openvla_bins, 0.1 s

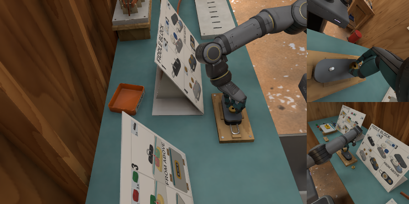R 266 22 806, 10 66 75, 71 48 -52, 12, tips 16 22 105, 12 55 105, 6 38 52. Base. Camera 724, -12 -64 -76

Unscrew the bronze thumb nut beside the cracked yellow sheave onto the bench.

129 128 128 129 124 123 0 128 128 128 128 128 128 128 128 128 128 128 128
